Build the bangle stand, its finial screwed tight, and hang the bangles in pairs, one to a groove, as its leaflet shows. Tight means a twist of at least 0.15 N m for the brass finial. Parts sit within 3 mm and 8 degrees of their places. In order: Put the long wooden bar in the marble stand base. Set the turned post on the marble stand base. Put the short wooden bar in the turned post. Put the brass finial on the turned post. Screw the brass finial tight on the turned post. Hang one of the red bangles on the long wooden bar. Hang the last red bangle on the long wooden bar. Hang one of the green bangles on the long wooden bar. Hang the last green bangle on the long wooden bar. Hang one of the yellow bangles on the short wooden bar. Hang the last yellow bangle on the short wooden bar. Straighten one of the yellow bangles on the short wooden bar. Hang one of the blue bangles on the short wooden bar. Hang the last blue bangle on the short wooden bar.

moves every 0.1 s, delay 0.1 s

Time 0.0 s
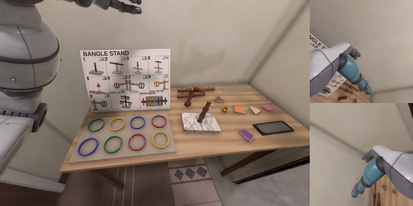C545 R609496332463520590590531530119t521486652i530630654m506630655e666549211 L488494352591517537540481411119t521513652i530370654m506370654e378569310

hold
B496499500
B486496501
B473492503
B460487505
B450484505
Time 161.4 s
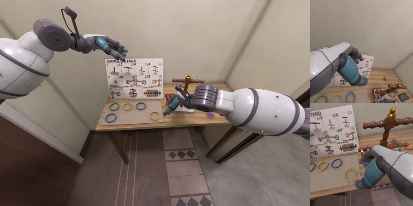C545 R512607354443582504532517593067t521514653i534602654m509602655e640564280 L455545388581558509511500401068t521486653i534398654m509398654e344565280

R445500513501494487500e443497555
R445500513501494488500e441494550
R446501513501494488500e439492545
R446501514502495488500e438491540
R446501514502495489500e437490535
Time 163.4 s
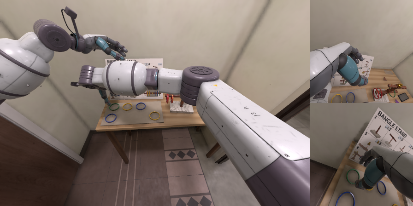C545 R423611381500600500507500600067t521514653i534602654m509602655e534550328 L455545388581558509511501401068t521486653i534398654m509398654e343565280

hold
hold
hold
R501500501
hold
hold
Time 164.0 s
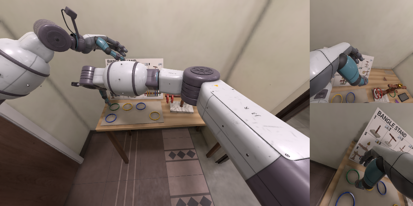C545 R424612381500600500507500600067t521514653i534602654m509602655e535551328 L455545388581557509511501401068t521486653i534398654m509398654e344565280

hold
R499511502
R498523504
R498526504
R498522504e497518497
R499518502e498520496
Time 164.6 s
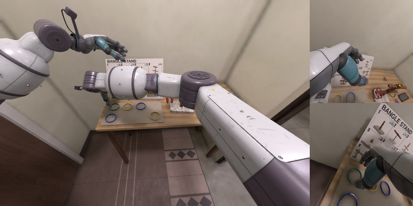C545 R423619382500600500507500600067t521514653i534602654m509602655e534555327 L455545388581558509511501401068t521486653i534398654m509398654e344565279

R500514501e499518496
R500511501e499512497
R500512499
R500507499
R500502500
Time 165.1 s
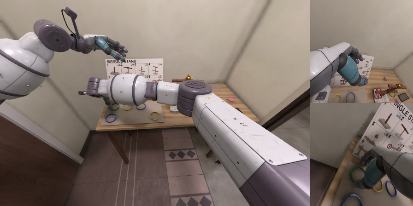C545 R423627383500600500507500600067t521514653i534602654m509602655e533563325 L455545388581557509511501401068t521486653i534398654m509398654e344565280

hold
Rt500505500i500496500m500496500
Rt500509500i500493500m500493500
Rt500512500i500490500m500490500
Rt500512500i500489500m500489500
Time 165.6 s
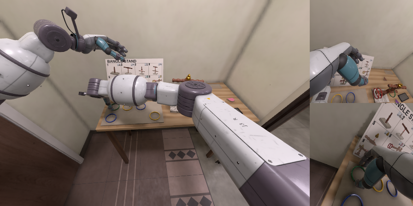C545 R423627383500600500507500600059t521518653i534597654m509597655e533564325 L455545388581557509511501401068t521486653i534398654m509398654e344565280

Rt500510500i500489500m500489500
Rt501499500i500501500m500501500
Rt501504499i499502500m500499499
Rt501510498i499500499m499497497
Rt501512498i499497499m499495498
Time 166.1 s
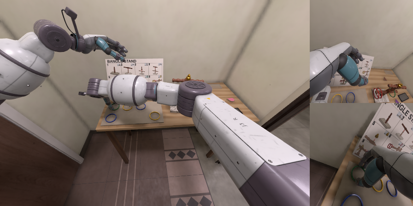C545 R423627383500600500507500600048t521522653i533590654m509592654e533564325 L455545388581557509511501401068t521486653i534398654m509398654e344565280

hold
hold
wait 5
R503491500
R508480499500501502500
R519474496499503506500
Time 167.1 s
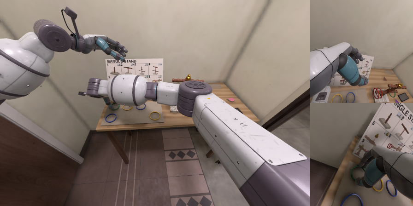C545 R423626383500600500507500600047t521523653i533589654m508592654e534563325 L455545388581557509511501401068t521486653i534398654m509398654e344565280

R531474491498504509500e545496504
R542475488498505512500e559499501
R548474487498506514500e567504496
R551475486497506514500e568508491
R551475485497506514500e566508487
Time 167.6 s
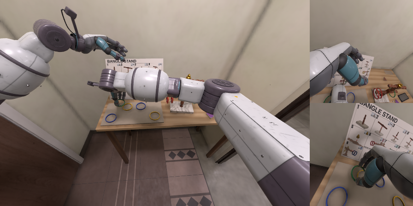C545 R440612378482598500515503599047t521524653i533589654m508593654e560562326 L455545388581557509511501401068t521486653i534398654m509398654e344565279

R551477485497506514500e565509482
R552479486497506514500e564510478
R554481488497506514500e564510473
R555485488497506514500e563510468
R555486489497506514500e563509463
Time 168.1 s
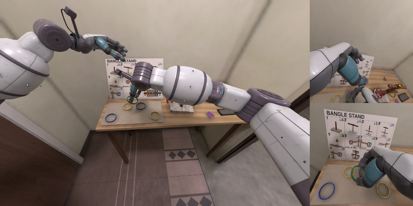C545 R467599370456590500524512596047t521524653i533589654m508593654e595567315 L455544388581557509511501401068t521486653i534398654m509398654e344565279

R556490489497506514500e560509459
R557492491497505514500e559507454
R557494492497505513500e556505451
R558495493498506513500e552502448
R557497493498505513500e549499445
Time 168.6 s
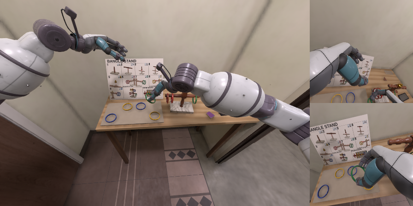C545 R497593364435576503530523593047t521524653i533589654m508593654e627571292 L455544388581557509511501401068t521486653i534398654m509398654e344565279

R557498493498505512500e546495443
R558500494498505512500e541491442
R557502494498505512500e537488442
R557503495498505512500e533485443
R557503496499505512500e528482445
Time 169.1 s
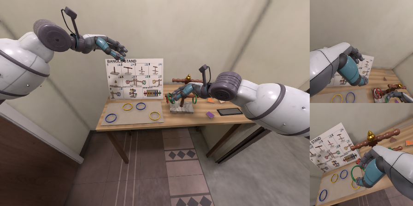C545 R527591361420559508533533589047t521524653i533589654m508593654e651568261 L455545388581557509511501401068t521486653i534398654m509398654e343565279

R558503496499505512500
R557504497498505511500
R557506499498505511500
R556507503499505512500
R556509507499505512500
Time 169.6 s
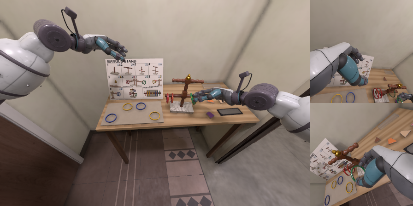C545 R558593359410541514533542585047t521524653i533589654m508593654e663558234 L455545388581557509511501401068t521486653i534398654m509398654e344565280

R553514513498505511500
R548517519498505510500
R536521530499504508500e496515510
R523525538499503506500
R509522536
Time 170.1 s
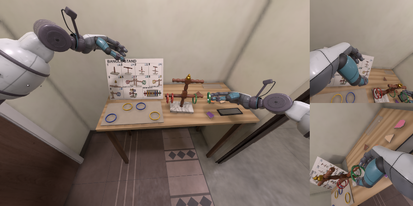C545 R584599369405524521531550581047t521524653i533589654m508593654e664558228 L455544388581557509511501401068t521486653i534398654m509398654e344565280

R501517528
R497508515
hold
hold
R500499500
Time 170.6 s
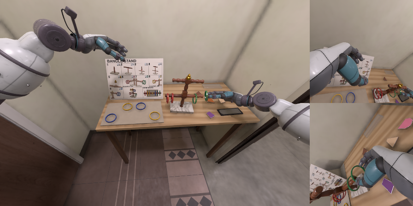C545 R587607381405521522530552580047t521524653i533589654m508593654e660567237 L455545388581558509511501401068t521486653i534398654m509398654e344565279

hold
hold
hold
hold
hold
R499500499
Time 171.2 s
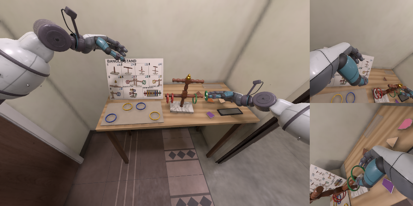C545 R587606381405521523531552580047t521524653i533589654m508593654e660567237 L455545388581557509511501401068t521486653i534398654m509398654e344565280

hold
hold
hold
R496502491501497504500
R492503484501495508500
R487504486501493511500
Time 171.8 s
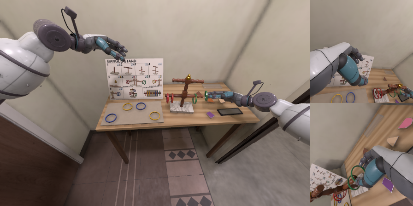C545 R586606379404519521528552581047t521524653i533589654m508593654e660568236 L455545388581557509511501401068t521486653i534398654m509398654e344565279

R484502493502492512500
R486502497502494510500
R491501498501496507500
R496500496
R498500495e501498498
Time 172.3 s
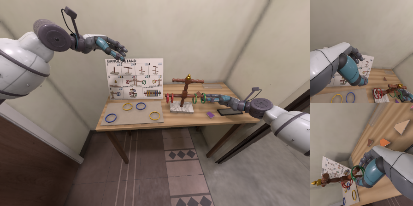C545 R579607374401502511510553584047t521524653i533589654m508593654e657578235 L455545388581557509511500401068t521486653i534398654m509398654e344565279

R499499496e502496499
Re501498500
hold
hold
hold
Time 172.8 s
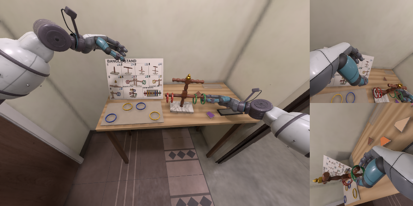C545 R578607373401501510509553584047t521524653i533589654m508593654e658577234 L455544388581557509511501401068t521486653i534398654m509398654e344565280

R500501508500499501500
R499503515
R495508514500499501500
R492512507500499502500
R493511502
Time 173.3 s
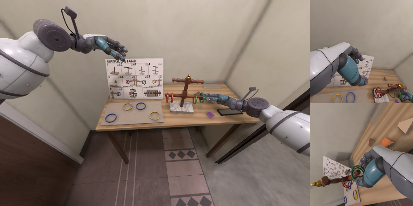C545 R578608377400500509507553584047t521524653i533589654m508593654e655581238 L455545388581558509511501401068t521486653i534398654m509398654e344565279

R498509500i500498500
R500505500t501506499i500501500m501497499
Rt500499500i501506501m501502500
Rt500494501i501509501m501506500
Rt500492501i501508501m500506500
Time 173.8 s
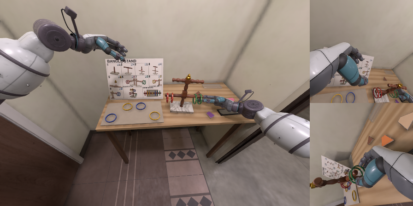C545 R576612378400498508506553585047t521524653i533591654m509593654e653584240 L455544388581557509511501401068t521486653i534398654m509398654e344565280

hold
Rt500497500i500502500
hold
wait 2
R500501500
hold
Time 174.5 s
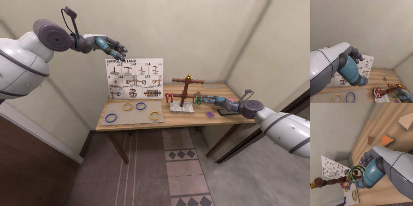C545 R576612378400498508506553585062t521517653i534599655m509599654e653584239 L455544388581557509511501401068t521486653i534398654m509398654e344565280

hold
hold
R508498499500501499500t500497500i500503500m500503500 L498516498499500507500
R515497498500503497500 L497533496498500514500
R517495497499506494500 L497541495498500517500
R516494496498509492500 L497542495498500518500
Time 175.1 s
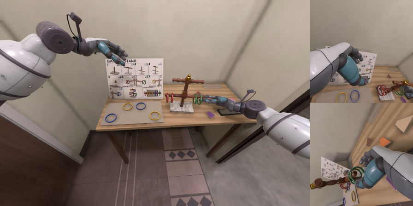C545 R579612378401500510509553584066t521515654i534601655m509601654e655582238 L454552387575565508511500401068t521486653i534398654m509398654e344565279

R516492496498511490500 L496542495498500519500e502498504
R514493495498511489500 L496543495498500519500e504499506
R513493496498509491500 L497543495498500519500e506501508
R510496496499507493500 L498544495497500519500e508504510
R506498498499504496500 L498544496497500519500e509505511
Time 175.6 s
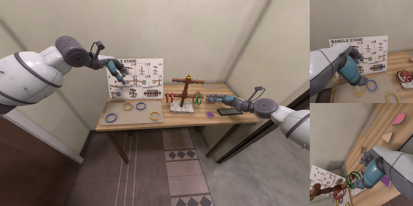C545 R588609376406517528533552579067t521514654i534602655m509602654e662565232 L451577385549587506511501401068t521486653i534398654m509398654e345566281

L497544496498500520500
L497544495498500520500
L498544495498500519500
L498542496498500518500
L499537496498500516500e512508512
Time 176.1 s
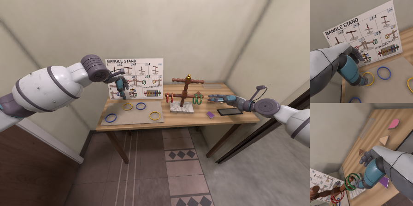C545 R589609376407521531537552577067t521514654i534602655m509602654e663562231 L448601382515599502511500401068t521486653i534398654m509398654e350570287

L499522497499500510500
L500507499
hold
hold
hold
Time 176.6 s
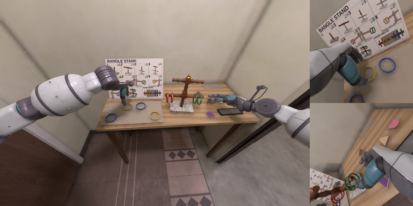C545 R589608376407521531537552577067t521514654i534602655m509602654e663562231 L447611381500600501511500401068t521486653i534398654m509398654e354573290

hold
hold
L500511503
L499523506
L499527506
L500524505
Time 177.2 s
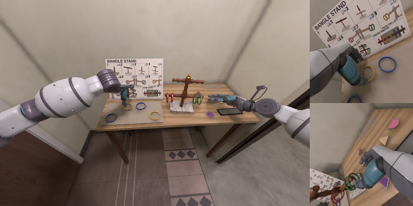C545 R589609376407521531537552577067t521514654i534602655m509602654e663562231 L447618382500600500511500401068t521486653i534398654m509398654e354575290

L500518503
L500514501
L500511500
L500510500
L500507500
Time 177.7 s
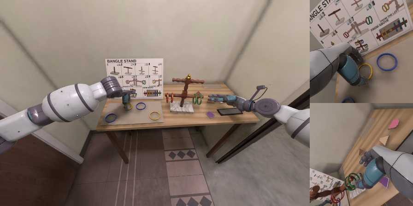C545 R589608376407521531537552577067t521514654i534602655m509602654e663562231 L447626383500600500511500401068t521486653i534398654m509398654e355579289

hold
hold
Lt500495500i500504500m500503500
Lt500492500i500507500m500507500
Lt500489500i500510500m500510500
Lt500488500i500511500m500511500
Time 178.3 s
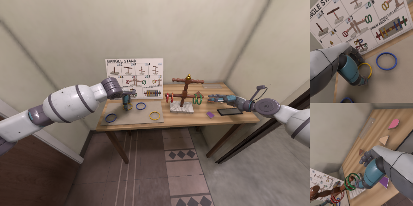C545 R589608376407521531537552577067t521514654i534602655m509602654e663562231 L447627383500600500511500401060t521483653i534403654m509402654e355579289

Lt501489500i500511500m500511500
Lt501500500i500499500m500499500
Lt501496499i500498500m500500499
Lt501491498i499500499m500502498
Lt501483497i499508499m500508498
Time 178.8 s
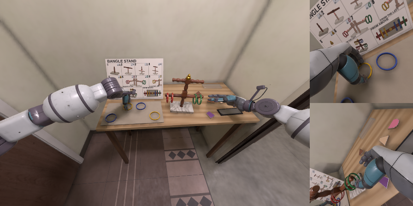C545 R589609376407521531537552577067t521514654i534602655m509602654e663562231 L447627383500600500511500401049t521479653i534409655m509409654e355579289

hold
hold
hold
hold
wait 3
L502492501499500499500e499494503
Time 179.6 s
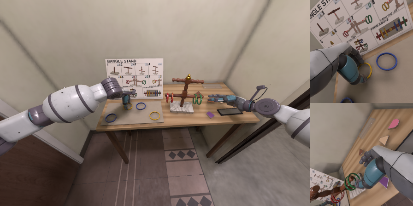C545 R589608376407521531537552577067t521514654i534602655m509602654e663562231 L447627384500600501511501401047t520478653i533413654m509408655e355579288

L505482501499500497500e499491504
L511476501500499493500
L517476501500498488500
L522478502499498485500
L525480503499498483500
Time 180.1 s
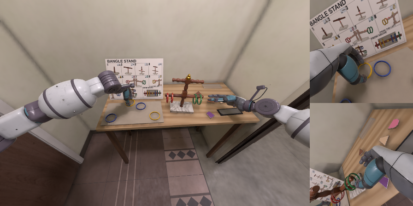C545 R589609376407521531537552577067t521514654i534602655m509602654e663562231 L453617384514599500513498401046t520477653i533413654m509408655e355577289

L526481503499498481500
L526481503499498481500e502505499
L526481502499498481500e503505500
L526481502500497481500
L527482502500497482500
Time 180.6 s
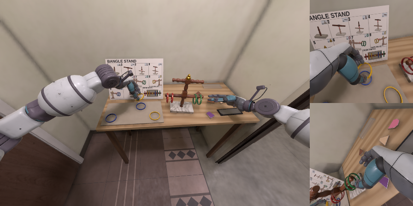C545 R589609376407521531537552577067t521514654i534602655m509602654e663562231 L469606385546589499515491402046t520477653i533413654m509408655e357580290

L527481502499498482500
L527482502499498481500
L527482502500497481500
L527483502500497481500e509515500
L527482502500498481500
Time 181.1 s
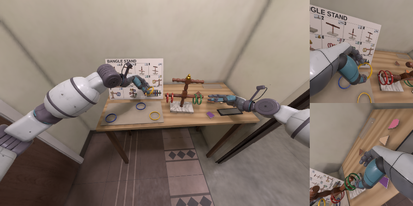C545 R589609376407521531537552577067t521514654i534602655m509602654e663562231 L485595386573568501516485402046t520477653i533412654m509408655e362587290

L527483502499498482500
L528483502499497481500
L529484502499497481500
L528484502500498481500
L527484502500498482500
